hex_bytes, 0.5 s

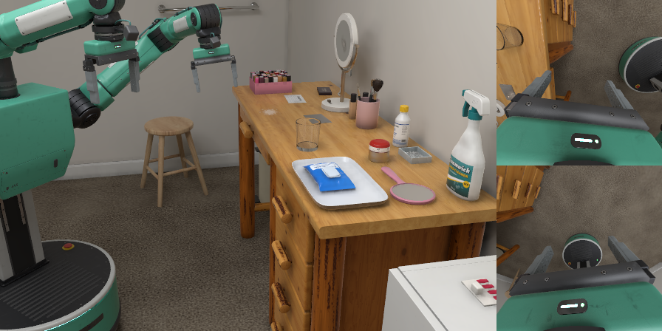R -309 296 1131, 0 100 0, -57 0 -82, 110. L -102 386 1543, 12 99 -3, -99 12 -8, 107. Camera 940, 0 39 92, 100 1 0

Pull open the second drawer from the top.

8008008008008008000009EF7D6BD5A7A99BB86262
